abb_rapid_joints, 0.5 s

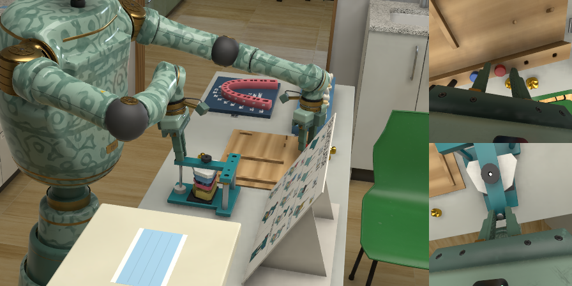R joints 90 15 -94 119 107 -108 128, 357 0 128, 17 3 -98, 20 -98 0, 19. L joints 71 37 -62 51 100 -105 -155, 591 386 44, 0 1 -100, 31 95 1, 38. Torso joints 361. Base. Camera 1062 -1510 974, -34 83 -44, 92 40 4
T_ROB_R: MoveAbsJ [89.5,14.8,-93.5,118.8,106.6,-108.1,127.6], vmax, fine, tool0;
T_ROB_R: g_MoveTo 18.9;
T_ROB_L: MoveAbsJ [70.9,36.7,-62.2,50.6,99.7,-104.6,-155.1], vmax, fine, tool0;
T_ROB_L: g_MoveTo 37.5;
Set_torso [361.3];
Set_base [0.0,0.0,0.0];

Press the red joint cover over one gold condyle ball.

T_ROB_L: MoveAbsJ [70.8,36.7,-62.2,50.8,99.7,-104.6,-155.0], vmax, fine, tool0;
T_ROB_L: g_MoveTo 0.0;
Set_base [0.0,-0.1,0.0];
